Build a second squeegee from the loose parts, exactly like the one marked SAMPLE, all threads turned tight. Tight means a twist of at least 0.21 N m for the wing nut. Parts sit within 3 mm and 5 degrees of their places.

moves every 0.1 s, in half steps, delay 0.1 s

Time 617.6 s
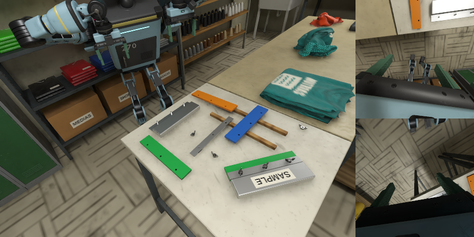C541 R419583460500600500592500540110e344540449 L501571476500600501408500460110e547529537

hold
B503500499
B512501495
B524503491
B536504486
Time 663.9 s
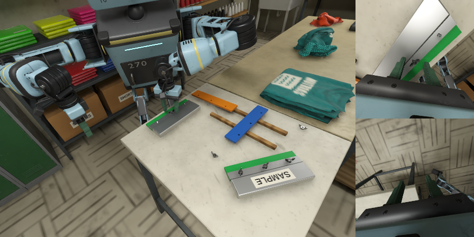C541 R403610371500600500432500573055e335558406 L481629414500600499401500515047e555554424

L501504502501382502500
L500500500500382500500e500498500
L500498500500382500500
L500500500501380502500e501498502
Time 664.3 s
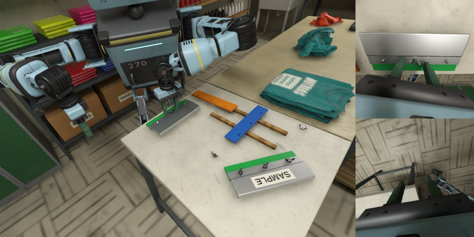C541 R403610371500600500432500573055e335558406 L481630414500600500426500433047e555554424

Re500502500 L500502500501388502460
L499500498500430500460
L499502503500476500460
L500498500500496500466
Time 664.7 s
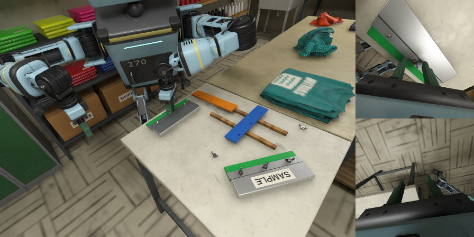C541 R403611371500600500432500573055e335558406 L481630414500600500481500402026e555555424

hold
hold
hold
hold
L500500500500550500500
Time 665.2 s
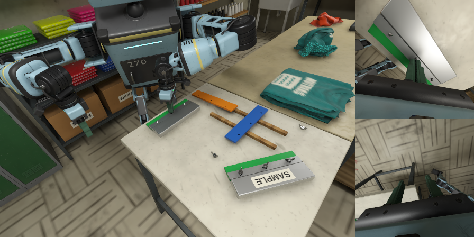C541 R403610371500600500432500573055e335558406 L481630415500600500481500402002e555555424

L500500500500598500500e500494500
L500500500497616499500
L499500498497618499500
L499500498499620498500e499498498
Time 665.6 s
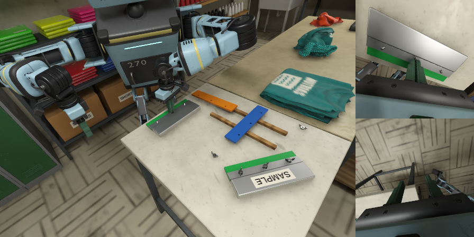C541 R403610371500600500432500573055e335558406 L481630415500600500424500435002e555555424

Re500498500 L499500498499620498500
L500500500499620498500
L500500500500620500500
L500500500500618500500e500498500
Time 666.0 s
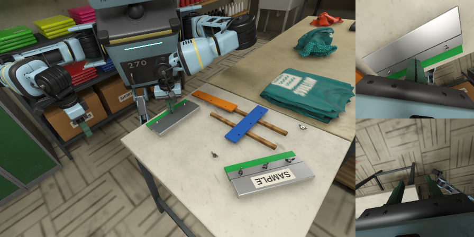C541 R403610371500600500432500573055e335558406 L481630415500600500400500508002e554554424

L500500500500620500500
L500500500499620498500
L500498500497620499500e500494500
L500498500500618500500
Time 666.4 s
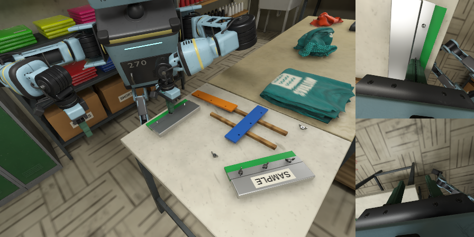C541 R403610371500600500432500573055e335558406 L481630414500600500443500582002e555554424

L500498500500620500500e498496501
L500498500500618500500
L500498500497620499500
L500498500497620499500e500494500
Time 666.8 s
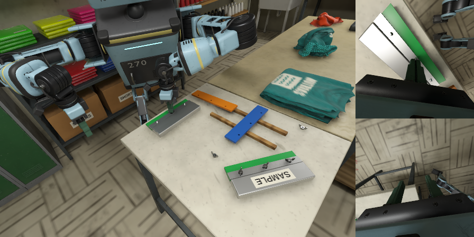C541 R403610371500600500432500573055e335558406 L481630414500600500538500593002e555554424

L500498500499618498500
L500498500499620498500
L500498500499620498500e497498499
L500498500497618499500
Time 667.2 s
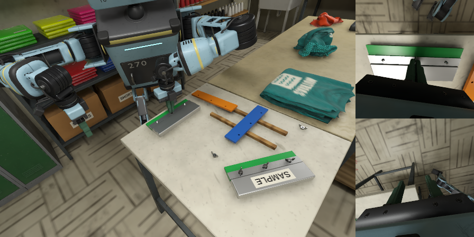C541 R403610371500600500432500573055e335558406 L481630415500600500596500530002e554554424

L499498498497620499500e500494500
L500498500500620500500
L500498500500618500500e500494500
L500498500500620500500
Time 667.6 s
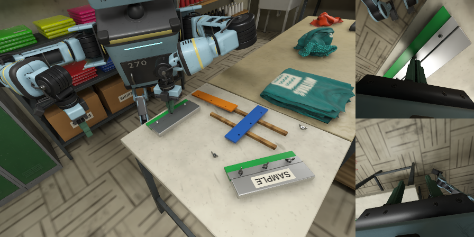C541 R403611371500600500432500573055e335559406 L481630415500600500589500454002e554553424

L500498500499612498514
L500498500500570500500
L500498500500526500500
hold
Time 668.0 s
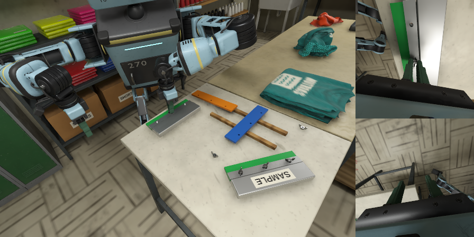C541 R403610371500600500432500573055e335559406 L481630414500600500535500406016e554554424

L500500500500492500531
L500500500500454500500e500492500
L500500500500412500500
L500500500501390502500
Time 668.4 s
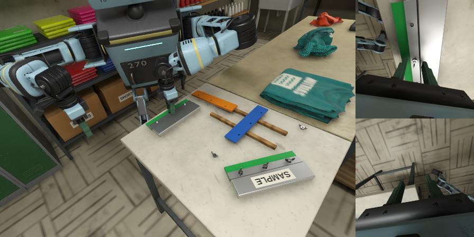C541 R403610371500600500432500573055e335559406 L481630414500600500546500411045e554553424

L500502500501388502500e503504501
L500500500500388500500
L500500500500386500500e500496500
L500500500500388500500
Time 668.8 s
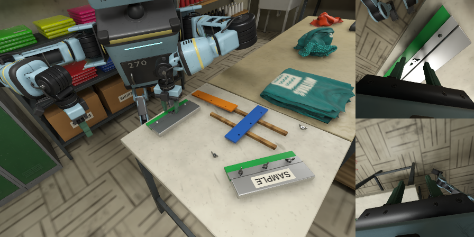C541 R403610371500600500432500573055e335558406 L481630414500600500599500483047e554553424

L500500500500388500500
L500500500501388502500e500496500
L500500500501388502500
L500500500500388500500
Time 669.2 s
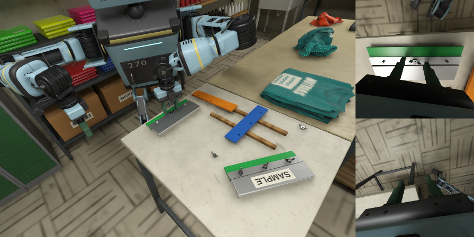C541 R403611371500600500432500573055e335558406 L481630414500600500584500554047e554553424

L500500500500386500500
L500500500501388502500e500498500
L500500500501394502479
L500500500502434499500
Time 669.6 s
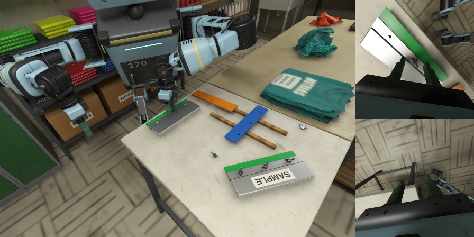C541 R403610371500600500432500573055e335559406 L481630414500600500507501600047e555553424

L500500500502476499500
hold
hold
hold
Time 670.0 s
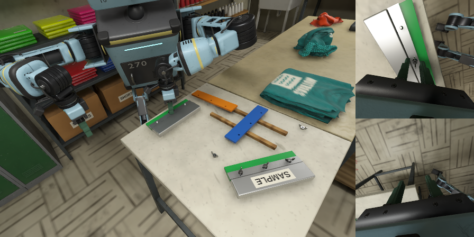C541 R403610371500600500432500573055e335559406 L481630414500600500487500599026e554554424

L500500500500500500474
hold
hold
hold
hold
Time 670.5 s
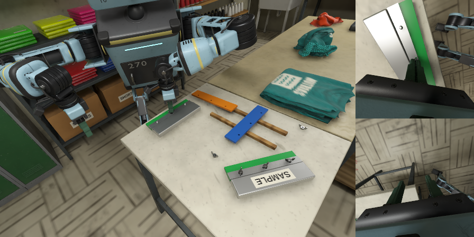C541 R403610371500600500432500573055e335559406 L481630414500600500487500599003e554554424

hold
hold
hold
L500512500500516500500
L500522500500536500500
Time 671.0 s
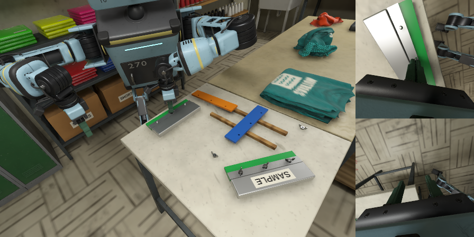C541 R403610371500600500432500573055e335559406 L481630414500600500488500599002e554554424

L500524500500566500500
L500522500500592500500e494508497
L500522500500604500500e494504497
L500522500500606500500
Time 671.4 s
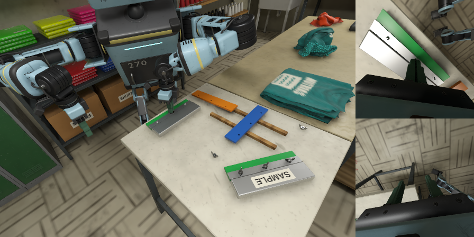C541 R403610371500600500432500573055e335558406 L481630414500600500549500587003e554553424

L500522500500608500500
L500522500500608500500
L500522500500608500500e498504497
L500522500500602500500
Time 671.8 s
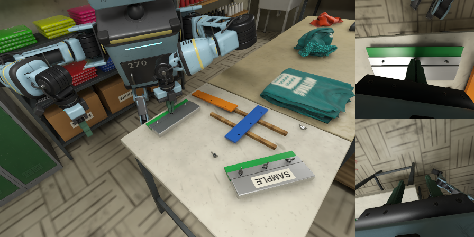C541 R403610371500600500432500573055e335559406 L481630415500600500593500536002e554554424

L500522500500582500500
L499522498500562500500
L499522498500550500500
L499522498500546500500
